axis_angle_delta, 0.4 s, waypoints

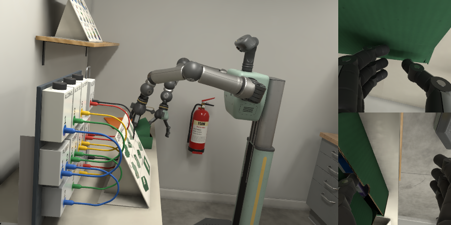R 537 -41 917, 13 22 -97, -98 -8 -16, 114, tips 0 -66 146, 23 66 146, 0 66 147, -23 66 147. L 689 60 972, 25 -10 -96, -12 98 -14, 20, tips 0 20 145, 23 -17 146, 0 -18 146, -23 -18 147. Base. Camera 612 1803 1451, -7 -97 -21, -99 4 13

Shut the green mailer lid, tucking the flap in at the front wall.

right position: -2.7 -0.3 4.7; rotation: 0.31 -0.91 0.26 0.2; gripper: 12.0; thumb: 0.0 -0.6 -0.2; index: 0.0 0.0 0.0; middle: 0.0 0.0 0.0; ring: 0.0 0.0 0.0
left position: -0.5 -0.1 -0.8; rotation: 0.65 0.51 -0.57 0.4; gripper: 2.1; thumb: 0.0 0.0 0.0; index: 0.0 -0.6 0.3; middle: 0.0 0.1 0.0; ring: 0.0 0.0 0.0
base: 0.0 0.0 0.0
